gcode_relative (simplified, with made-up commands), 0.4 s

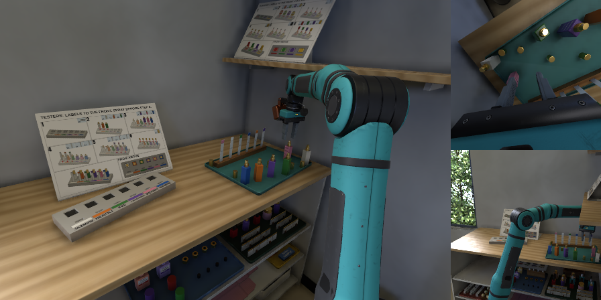R 745 -297 151, 0 1 -100, -11 99 1, 42. Camera -93 339 488, 86 -34 -38, -35 -94 5

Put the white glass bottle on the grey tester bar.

G91 G1 X-11.9 Y-71.0 Z-15.8 A0.0 B-0.1 C-1.6 S41.9
